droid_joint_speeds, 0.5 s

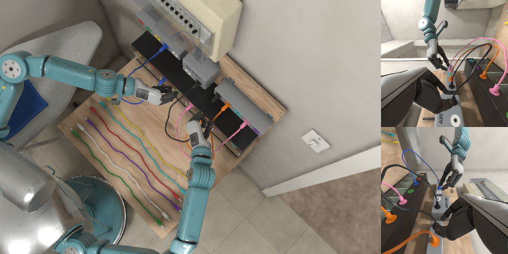R joints 125 56 -96 88 122 -30 -69, 685 -232 287, 79 11 -61, 13 93 35, 7, tips 16 31 124, 16 63 125, 6 43 74. L joints 135 15 -111 82 68 -15 7, 672 -77 287, 78 -19 -59, -4 94 -34, 7, tips 15 -31 124, 15 -63 125, 7 -44 74. Torso joints 192. Base. Camera 419 -418 1486, 17 17 -97, 71 -71 0

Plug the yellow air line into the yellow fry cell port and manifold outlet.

[0.76, 0.46, -0.46, 1.12, -1.40, -0.23, 1.84, 0.93, 0.000, 0.000, 0.000, 0.000, 0.000, 0.000, 0.000, 0.000, 0.000, 0.13, 0.09, 0.38, 0.86, -0.55, -1.18, 0.94, 0.93, 0.000, 0.000, 0.000, 0.000, 0.000, 0.000, 0.000, 0.000, 0.000, 0.000, 0.000, 0.000, 0.000]
